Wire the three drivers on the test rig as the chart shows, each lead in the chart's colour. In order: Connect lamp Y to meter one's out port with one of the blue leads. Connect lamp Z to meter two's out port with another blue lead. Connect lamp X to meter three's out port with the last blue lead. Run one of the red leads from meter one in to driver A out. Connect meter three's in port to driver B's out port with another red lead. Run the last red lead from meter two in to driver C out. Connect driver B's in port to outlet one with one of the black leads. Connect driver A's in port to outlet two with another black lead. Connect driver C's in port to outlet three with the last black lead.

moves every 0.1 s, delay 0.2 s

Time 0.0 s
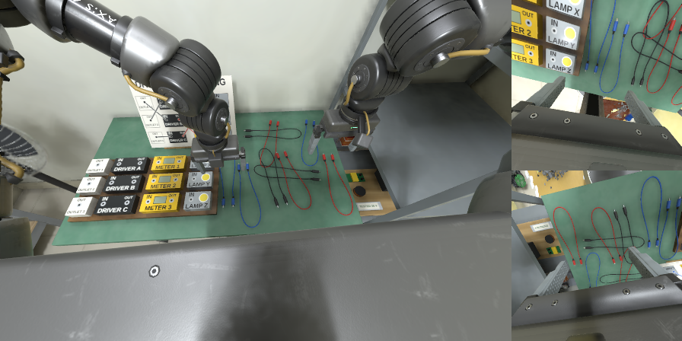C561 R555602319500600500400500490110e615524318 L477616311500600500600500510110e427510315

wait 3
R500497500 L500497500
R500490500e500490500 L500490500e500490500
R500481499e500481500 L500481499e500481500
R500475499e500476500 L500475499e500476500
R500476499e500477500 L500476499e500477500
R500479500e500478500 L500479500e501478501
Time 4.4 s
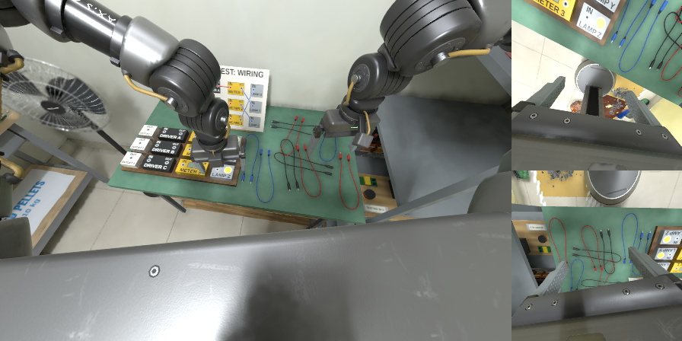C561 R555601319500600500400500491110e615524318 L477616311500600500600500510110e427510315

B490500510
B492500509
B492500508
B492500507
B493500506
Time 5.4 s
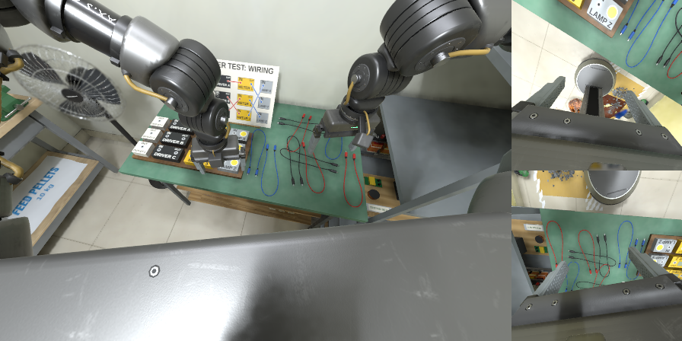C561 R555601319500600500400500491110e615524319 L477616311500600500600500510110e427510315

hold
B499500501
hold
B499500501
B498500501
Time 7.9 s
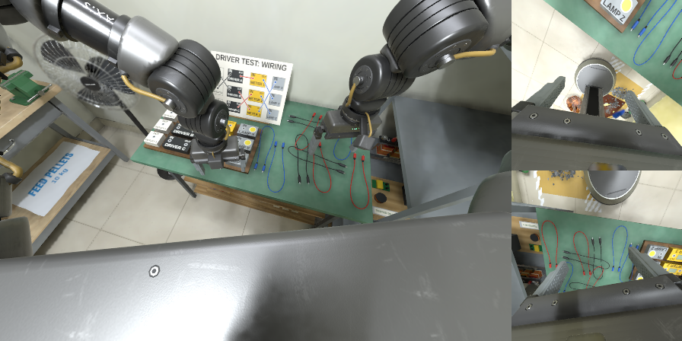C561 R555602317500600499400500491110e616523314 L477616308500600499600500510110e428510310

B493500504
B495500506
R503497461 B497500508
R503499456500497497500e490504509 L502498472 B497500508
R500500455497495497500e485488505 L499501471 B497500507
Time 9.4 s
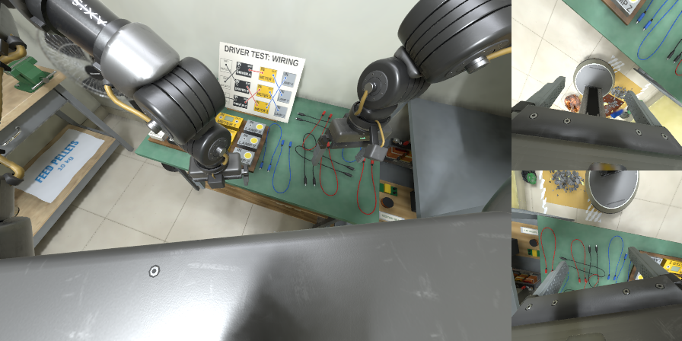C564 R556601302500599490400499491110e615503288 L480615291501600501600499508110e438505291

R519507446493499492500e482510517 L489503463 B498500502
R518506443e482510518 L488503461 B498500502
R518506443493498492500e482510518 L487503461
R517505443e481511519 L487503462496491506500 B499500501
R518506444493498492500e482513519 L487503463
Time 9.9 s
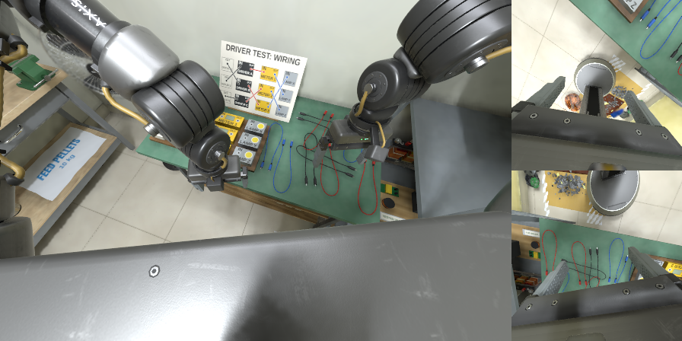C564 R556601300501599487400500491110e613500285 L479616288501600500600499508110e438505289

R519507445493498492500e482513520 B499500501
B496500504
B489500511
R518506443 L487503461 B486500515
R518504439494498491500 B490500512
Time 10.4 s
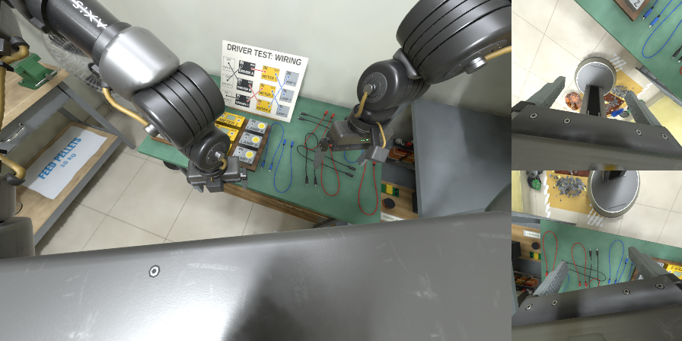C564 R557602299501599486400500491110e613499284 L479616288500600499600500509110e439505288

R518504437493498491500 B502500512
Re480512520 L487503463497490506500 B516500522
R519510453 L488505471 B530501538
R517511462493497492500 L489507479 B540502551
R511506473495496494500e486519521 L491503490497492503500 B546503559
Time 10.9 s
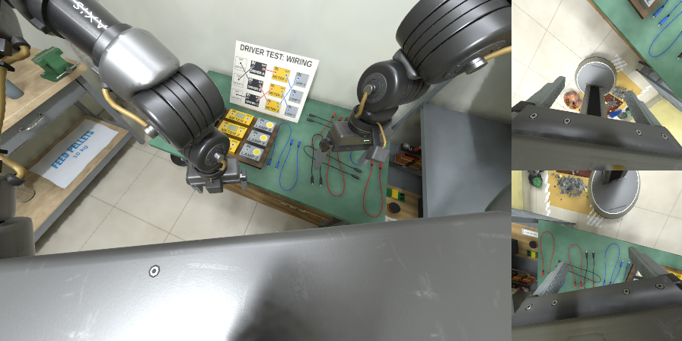C564 R557601300502599486400500492110e613499289 L479615289500600500600500509110e439506294

R496502503501497499500e497527519 L501502514499496500500 B550503564
R490507545505500502500e509539518 L509503546500503496500 B550503564
R501522555504503501500e517552518 L512508562499505496500 B547503560
R513531539502505499500e518558516 L508508549499506497500 B540502551
R514512514506503497500e512543510 L503500516 B528501535
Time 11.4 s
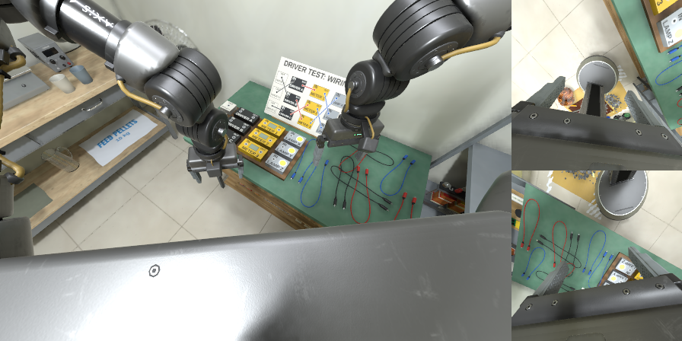C560 R559603314507599489401506490110e612508315 L476615307498600500599502514110e432510319

R487480497513499505500e506518503 L499493485503502499500 B515501518
R473466485514496510500e501503500 L501493469 B509500500
R482475471 B514500481
R501489457 L509493464 B526499463
R511500453500498498500e490499506 L509496467 B539498446
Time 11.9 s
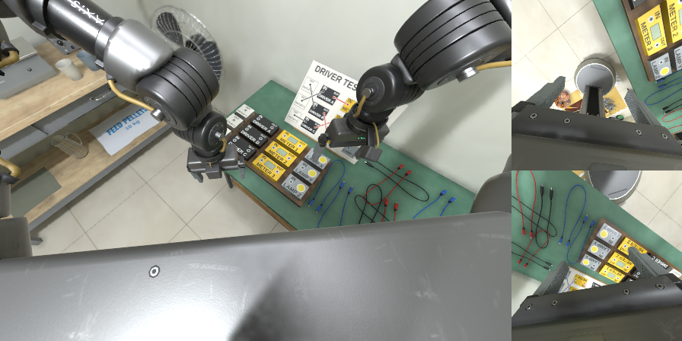C564 R557602306499600497400499492110e619521293 L478617295502600498600499508110e433507288

R508502462496496497500e486487504 L505501477 B548497434
R505508486493498496500e487487503 L502505501497495502500 B552497431
R491505530495501499500e494502505 L495507533497499500500 B552497433
R493516546497504498500e502526510 L488514542 B548497440
R494510538502502501500e507532508 L493512534497501499500 B539498452
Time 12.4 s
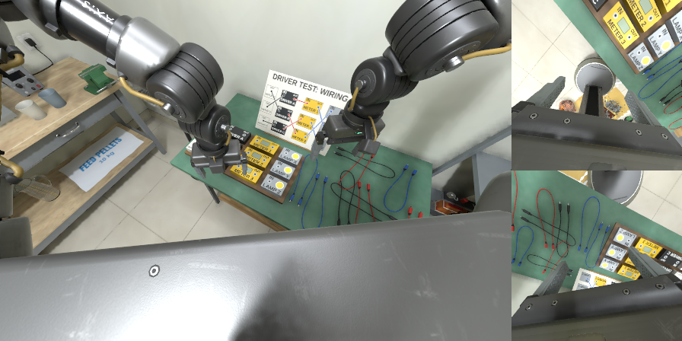C559 R555600317501600498401501489110e609516326 L477613311499600503599501510110e425510320

R502500513 B526499470
L509492483
R505493465 L505492465
L499492458504500500500
R497491443 L499493457
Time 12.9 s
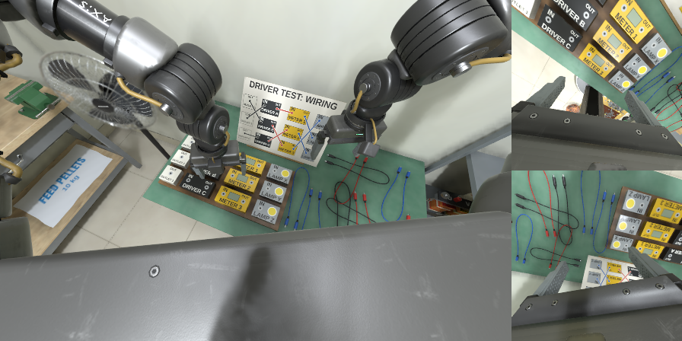C564 R557604306500600496400499492110e616522293 L477617297500600496600501510110e429508289

R497491436501495498500e486495507 L495497447
R500491430498492497500e479477504 L494501439497491506500
R502496432494493496500e473471503 L487505437494489508500
R513513442489497492500e474483507 L482508451492490508500
R532531467485504486500e483503512
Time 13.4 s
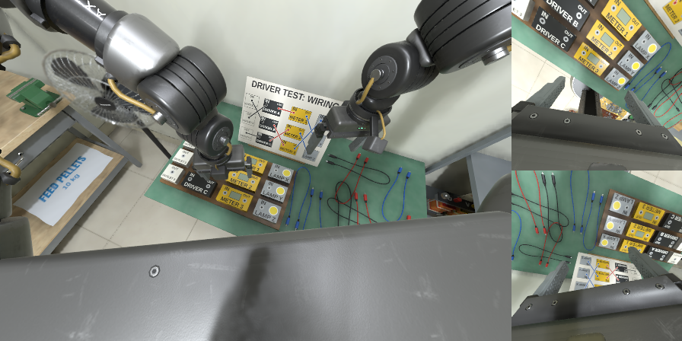C564 R551596308493600500401493488110e618511292 L483614297504600504600495505110e436505292

R517523518492504492500e497522514 L498505534497497499500
R495517544494504494500e480505514 L491517552491497501500 B500500500
R490513539497502497500 L492519544
R495505517 L497508520
R499495494 L503495495503501500500
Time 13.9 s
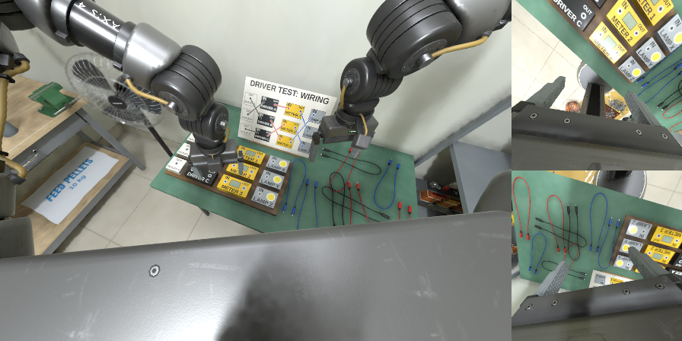C561 R555603314507599488401506490110e608509318 L474618308496600494599505516110e427511317

R501492478 L505493478504501500500
R502494476503499501500 L505494476
R500496481
R498498490501500501500 L502498492
R496500504 L500501505500500500500
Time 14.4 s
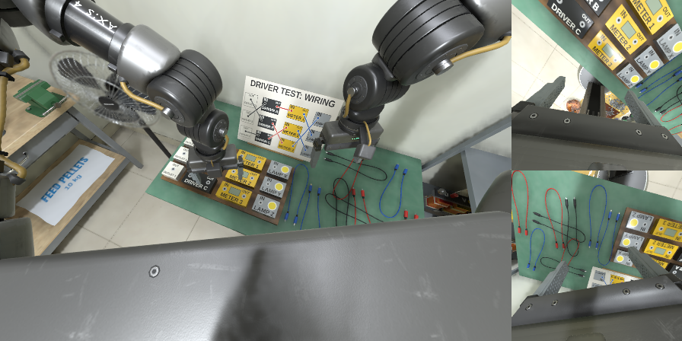C562 R556603306507599489401506490110e607505305 L475618300496600494599505515110e430510305

L499503519499500499500
R496508526498500500500 L499508524
R498506519 L500506518
R500500504 L502500503
R501496491 L503496491502501500500
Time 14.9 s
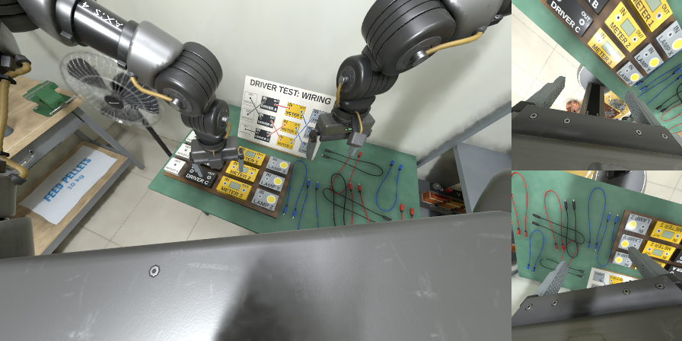C561 R554603315506599489401505490110e606507314 L475618309497600494599504515110e428511313

R500496488502499501500 L501496488
R499497493
R498499503 L498500502500500499500
R498503511
R499503511 L499504509499501500500
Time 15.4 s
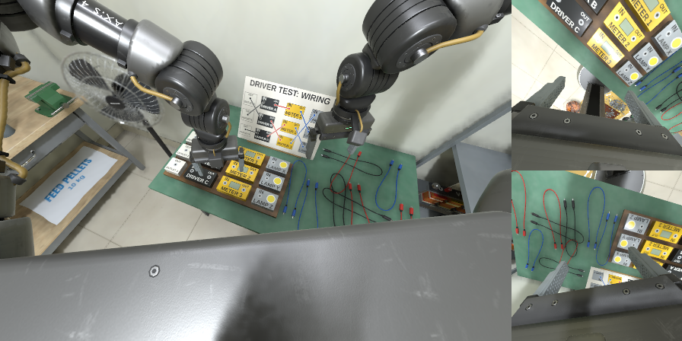C560 R553601317505599491401504489110e606507319 L475616311497600496599504514110e427512318

R499501505500501500500 L500501502500501500500
R500498498501501501500 L501498496
R500497495
R500498497
R499500502501501500500
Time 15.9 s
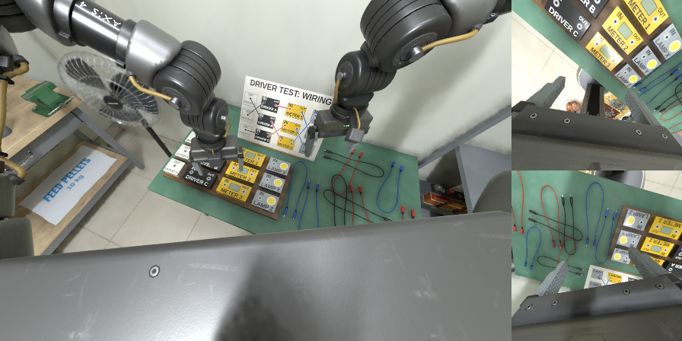C561 R553602317505599490401504490110e606507315 L475617310497600495599503513110e426512313

R500501505
hold
hold
L500499499
hold
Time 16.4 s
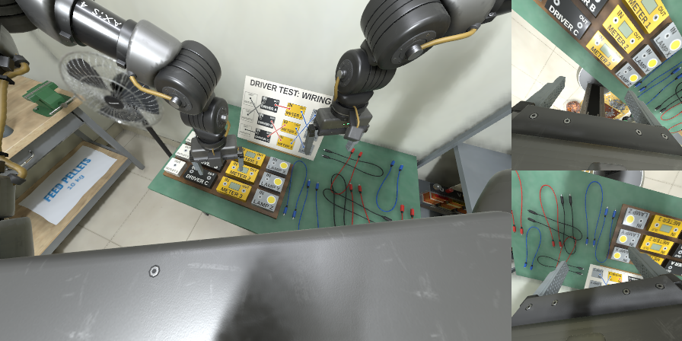C561 R553602319505599491400504491110e606508316 L475617311497600495599503513110e426512314

hold
hold
hold
R501501501 L500501501
hold
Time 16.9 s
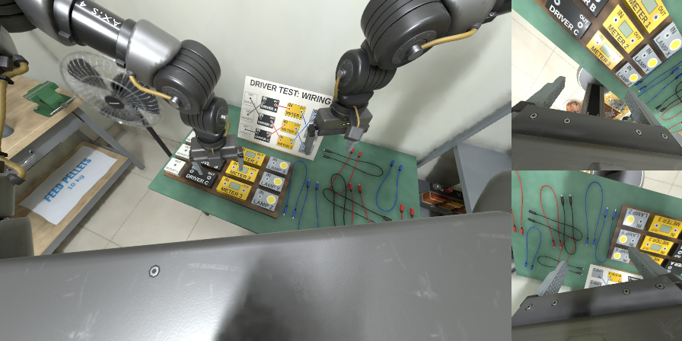C561 R553602319505599491400504491110e606508317 L475617311497600495599503513110e426512316

hold
R501501500500503500500 L501500500501495500500
R501504500499507500500 L501500500501488499500
R502508502499514499500 L503502502502478498500
R502512505498520498500 L504503503503470498500
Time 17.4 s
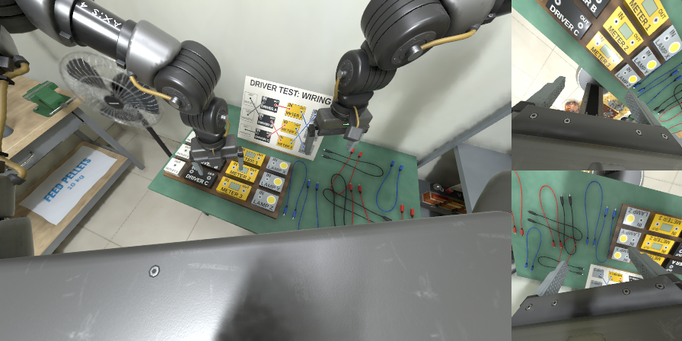C561 R553602319504599491400504494110e606508316 L475617311498600496598503518110e426512315

R502514506498524498500 L505504505503464497500e497504501
R502515506498526498500 L506504506502462496500
R503515506498526497500 L506504506502461496500
R503515505498525497500 L506504504501462496500
R503515504498525497500e501510504 L505504503501462495500
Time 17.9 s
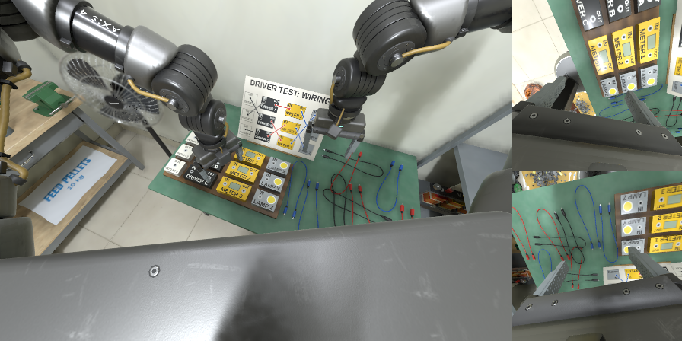C561 R554609321503599486405508531110e607514319 L477619313504600500573497568110e424514316

R503514505499526497500 L505504504500461494496
R503514506499525497500 L506504504500461494500
R503515505499525496467 L506504504499462494460e495508502
R503515506499525496500 L506504504499462494460e498505501
R503515506499525496460 L505504505498462494460
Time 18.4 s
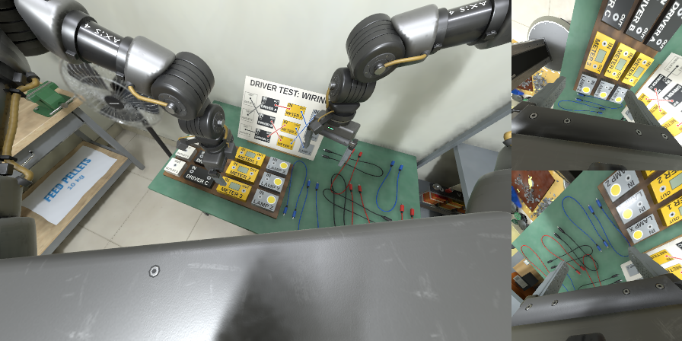C561 R556616325501598481429514569110e608520321 L480621316511599506514493599101e421520317

R503515506499525496460 L505503504497462493461
R503515505499525496460 L505503504497462492500
R503515505499525496460 L505503504497462492500
R503516506499525496460 L505504504496462492500
R503516506499525496468 L506503504496463491500e496508501
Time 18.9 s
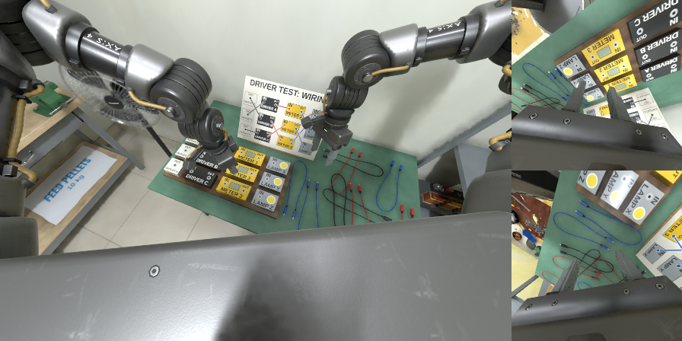C561 R557624328500598479467520592059e608527323 L482623318517598511449500586040e418523318

R503516506499525495500 L506504504495463491500
R503515505499525495500 L505503504495463491500
R502515505499525495500e498511503 L505503504494462490500
R502515506499526495500e500510502 L505503504494463490500
R503516506499525495500 L505504504493463490500
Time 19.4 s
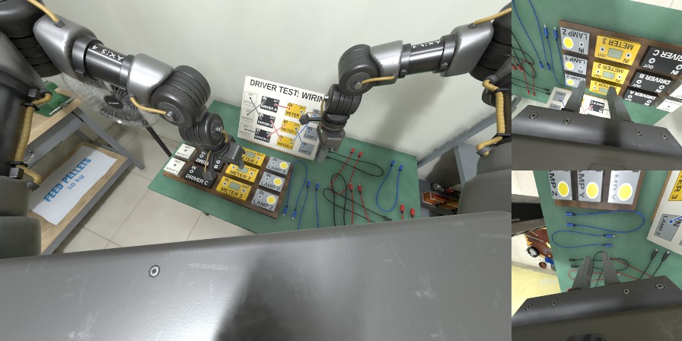C561 R558632331498597477511523597020e609535324 L485625321523596516408516536040e416528319

R504517506499525495500 L505504504493463489500
R504516506500525495500 L506503504493463489500e497508501
R503516505500526495500 L506503504492463489500
R502516505499525495500 L506503503492464488500
R503517506499525495500 L505503503491464487500
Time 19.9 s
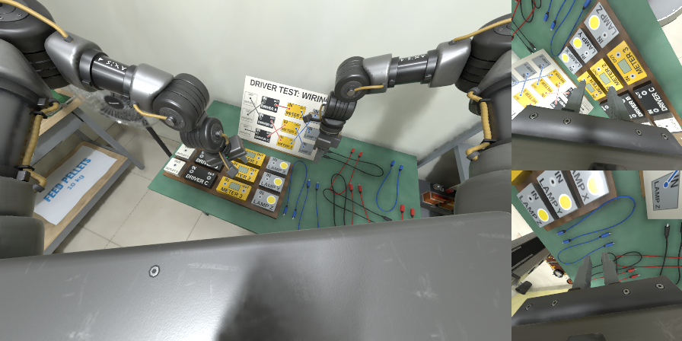C561 R560640334496597476554522581020e609541325 L488627323529593522410534472040e414534319

R502517505499525495500 L504503504491465488500
R502517504499525495500 L504503504491464487500
R502517505499525495500 L505503504491465487500e500509501
R503517504499525495500 L505503503490465487500
R502518503499525495500 L506503504489465486500
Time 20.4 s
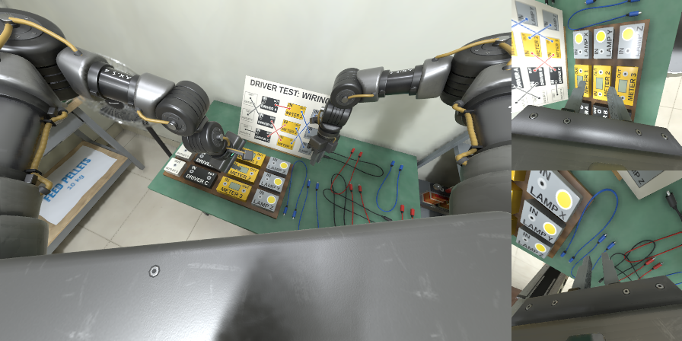C561 R561648337494597476583518553020e609549325 L490628326533591527449541424040e412540320

R502518502499525494500 L505503504489465486500
R501519502498525494500 L504504504489465486500
R500519501498525495500e497513500 L504503504490466485500
R500519501498525495500 L505503504489466484500
R501518500498524495500 L505502504489467485500e499509500
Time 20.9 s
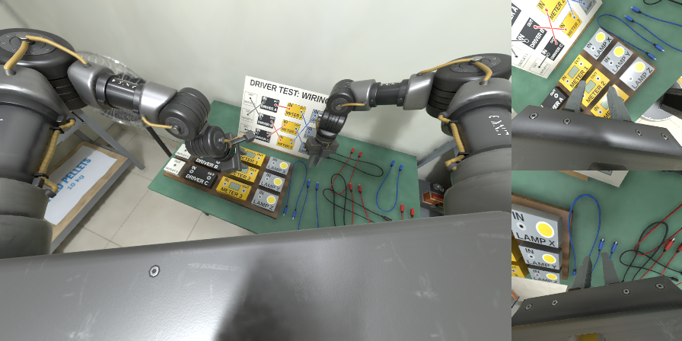C561 R562659339493597476599509507020e608557325 L492630328537587532519527406040e411546320

R501518500498522495500 L504503503490470486500
R501514500499517497500 L503502502493477490500
R501509500499512498500 L502501501495484493500
R500503499
R500501499 L501500499499498498500
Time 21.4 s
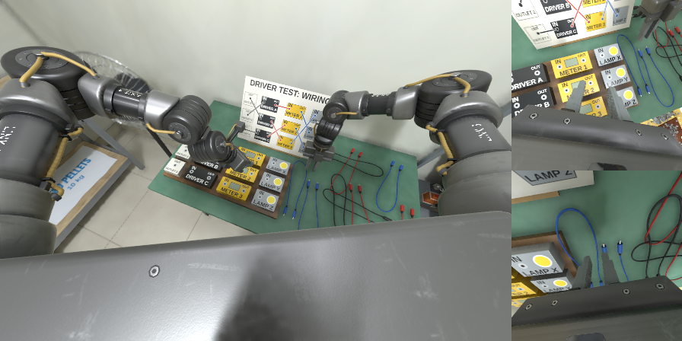C561 R562667340492596475596501472020e607565325 L494632330539584537564504423040e410552319

hold
L500500499500500500500
hold
hold
hold
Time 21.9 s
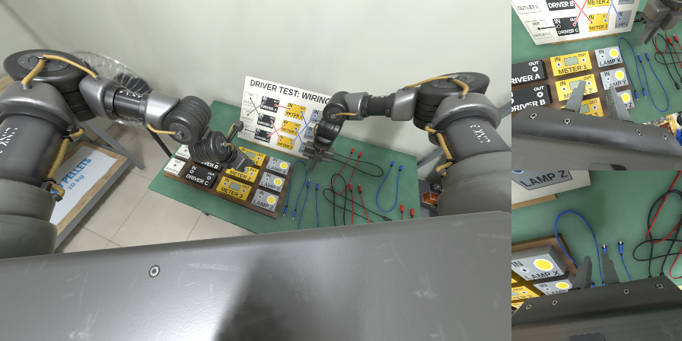C561 R562668340491596475594500467020e607566325 L495632331539584538569500428040e410553319

hold
R500499498 L500499498
hold
hold
hold
hold
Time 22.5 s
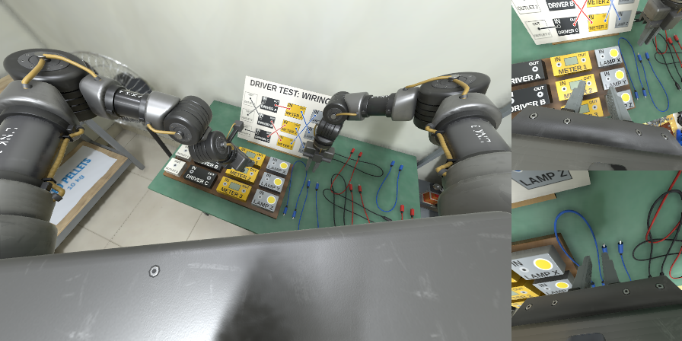C561 R562668340491596475595500467020e607565325 L495632331539584538569500428040e410553320

R500509497501501499500
R499519496
R499528495
R500531497
R500527497
R500519498
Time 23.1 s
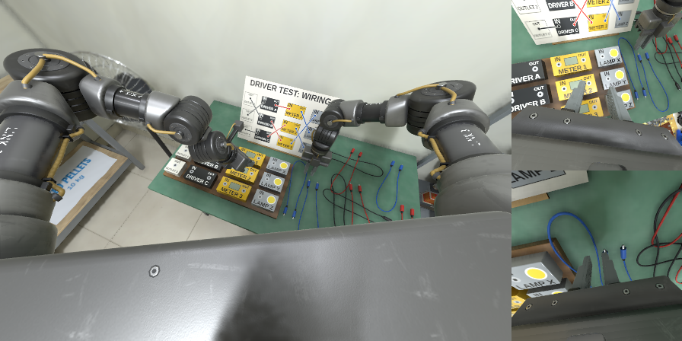C561 R562676339492597476594500466020e606570325 L495632331539584538569500428040e410553320

R500511499
R500507499
hold
hold
hold
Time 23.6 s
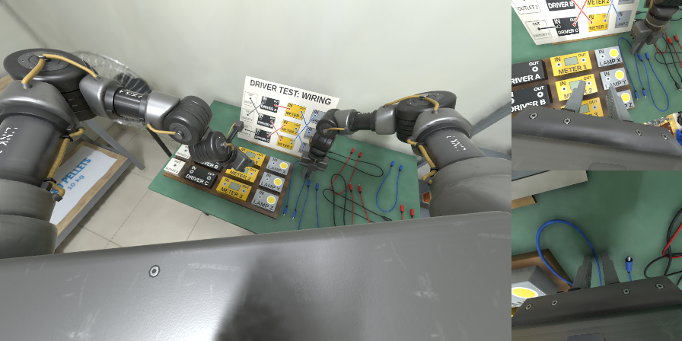C561 R562684338492597476594500467020e603576324 L495632330539584538569500428040e410553319

R500500500500500500480
hold
hold
hold
hold
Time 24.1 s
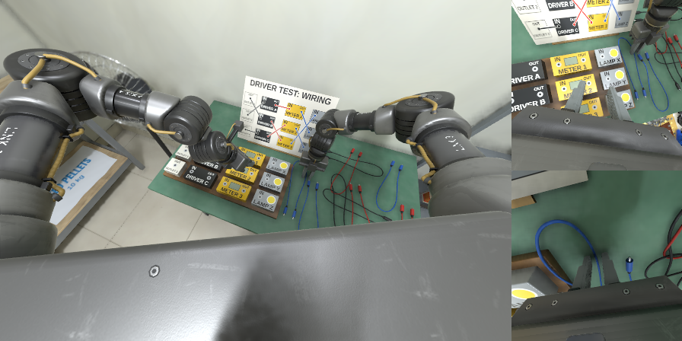C561 R562684338492597476594500467020e602576324 L495632331539584538569500428040e410553320

hold
hold
hold
hold
hold
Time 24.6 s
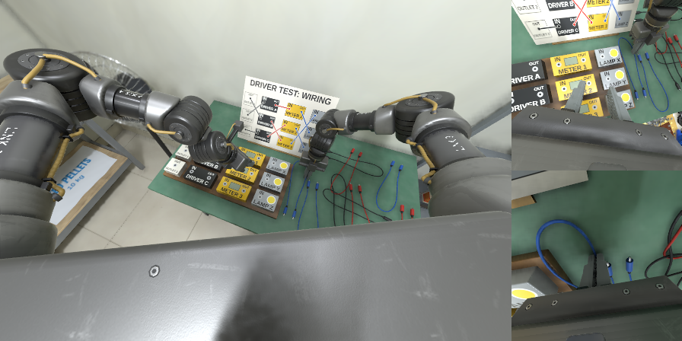C561 R562684338492597476594500467003e602576324 L495632330539584538569500428040e410553320

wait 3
R501497499
R500493498
R499487498500501500500
R498482496499502501500
R496475494498504502500
R494468492497505502500
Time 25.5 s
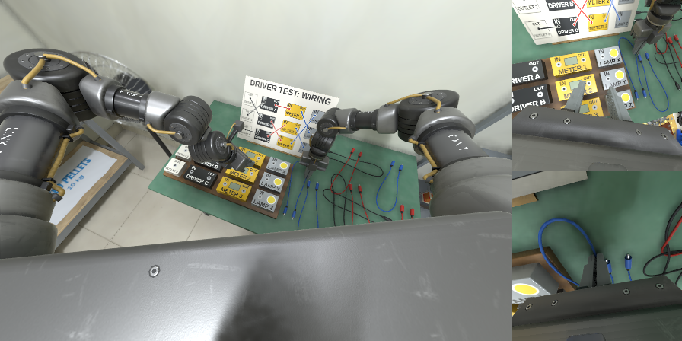C561 R561682338492597476594500466003e604575324 L495632330539584538569500428040e410553319

R492460489495507502500
R490454487494508503500e513476499
R487447485493510503500e515472497
R486442483492511503500e516471495
R484438481492512503500
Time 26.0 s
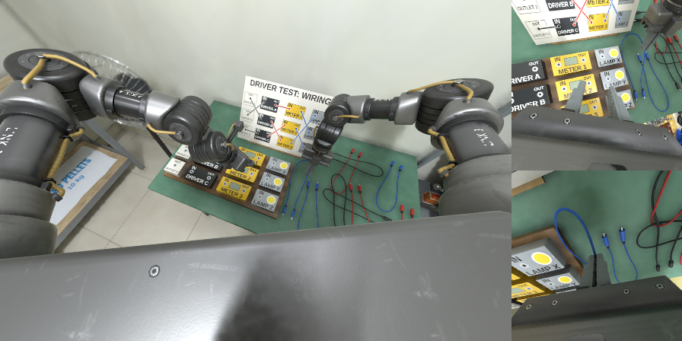C561 R558665334486595471590501457003e610566323 L495632330539584538569500428040e410553320

R483435481492513504500
R483436480491513504500
R483439481491513503500
R483442482493513502500
R484444485494512501500e510476494
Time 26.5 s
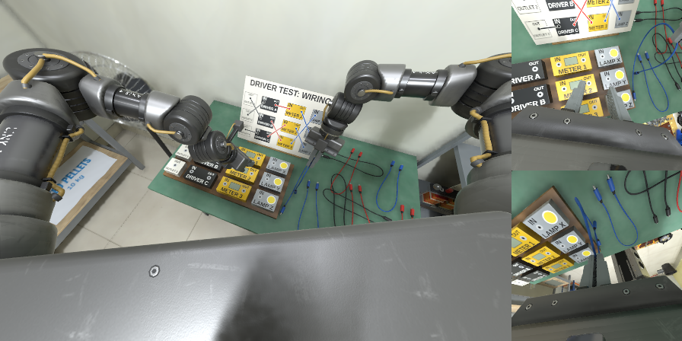C561 R550634325473590464579499439003e619552320 L495632331539584538569500428040e410552320

R484447487495512501500e508475494
R485448490496512501500
R484450493498513501500 L500500499
R484450497500514501500
R482450502502516501500
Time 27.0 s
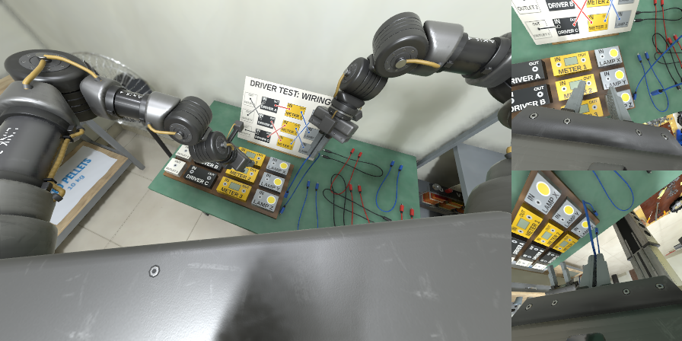C561 R543609319465586463565494424003e624541316 L495632331539584538569500428040e410553320

R480450507503518502500
R477451513503521503500
R475453518503524504500e496477496
R473455523503527505500
R471456527504529506500
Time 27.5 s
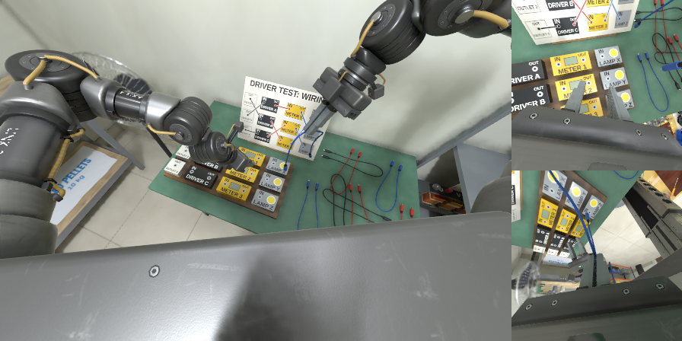C561 R534584320454586477542497409003e624530314 L495633330539584538569500428040e410553320

R471459530504530507500
R472464531503529508500
R474470530502527509500
R476476528502525509500
R480482526502522508500
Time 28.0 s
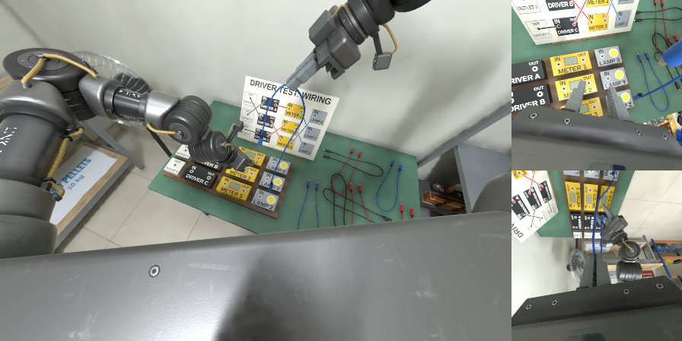C561 R519559335442581510489505401003e618519315 L495632331539584538569500428040e410552320

R483487523501519507500
R486491519500514506500
R489494515500511505500
R494497509500508503500e495495501
R497498505500505502500
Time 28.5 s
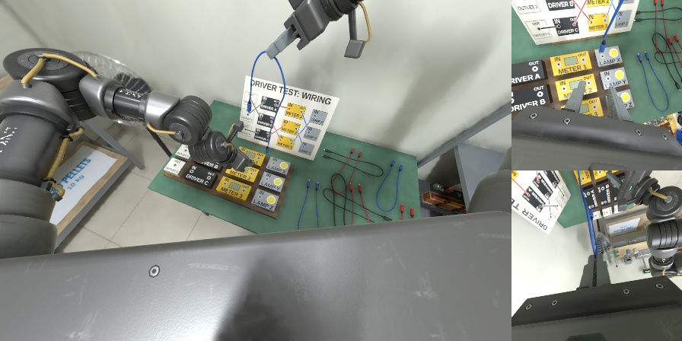C561 R509551346439573532456502410003e609515318 L495632330539584538569500428040e410552320

hold
R500499500
R500500499
hold
hold
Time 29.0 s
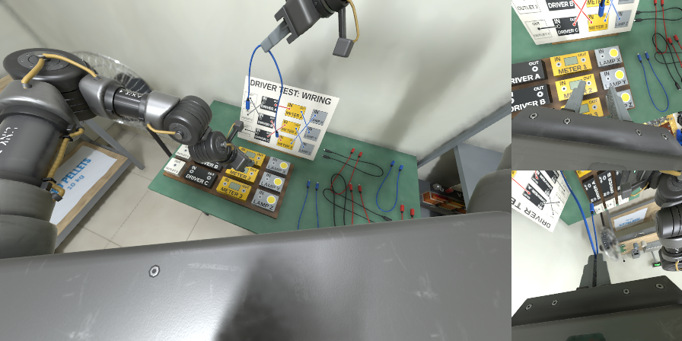C561 R506550350440571537448500415003e607514319 L495632330539584538569500428040e410552320

hold
hold
hold
hold
hold
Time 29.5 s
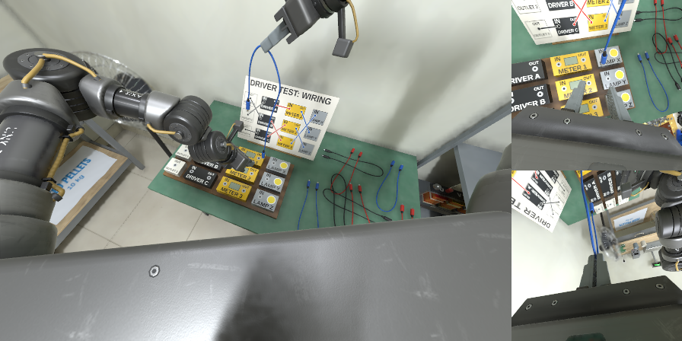C561 R506550350440571537448500415003e607514319 L495632330539584538569500428040e410552320

hold
hold
hold
hold
hold
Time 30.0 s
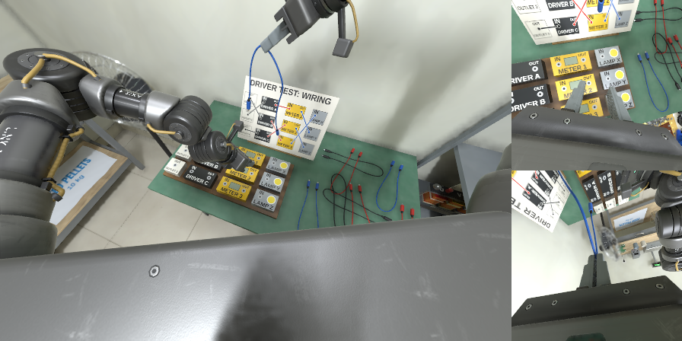C561 R506550350440571537448500415003e607514319 L495632330539584538569500428040e410552320

hold
hold
hold
hold
hold
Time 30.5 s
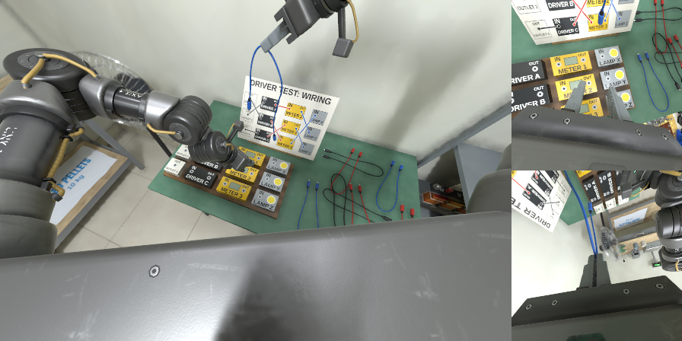C561 R506550350440571537448500415003e607514319 L495632330539584538569500428040e410552320

hold
hold
hold
hold
hold
